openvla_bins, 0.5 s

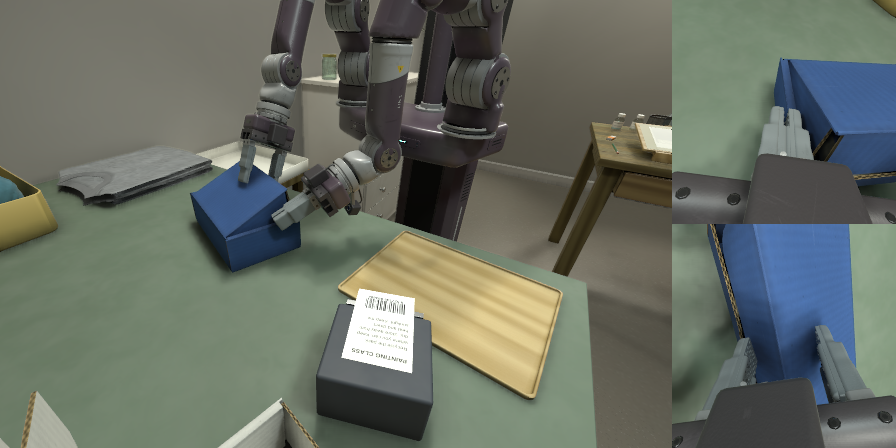R -162 -93 663, -24 97 11, -72 -10 -69, 56. L -100 -8 580, -82 57 -8, -41 -48 78, 3. Base. Camera 379, 2 -86 -52

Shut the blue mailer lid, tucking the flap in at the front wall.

129 134 133 130 129 128 150 128 128 128 128 128 128 18 128 128 128
